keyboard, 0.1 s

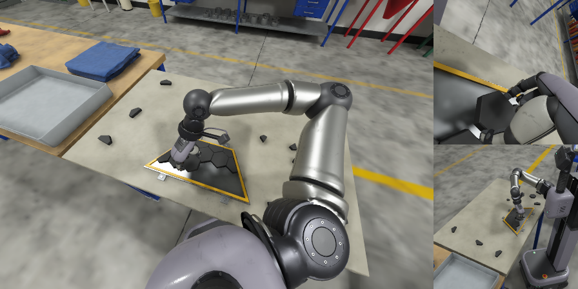R -85 422 198, 12 99 10, -75 16 -65, 34, tips 12 8 104, 12 70 105, 6 38 53, -8 36 47. Base. Head -21 58. Camera 471, 0 85 53, 100 0 0

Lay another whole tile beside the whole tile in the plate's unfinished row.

> f5 x15
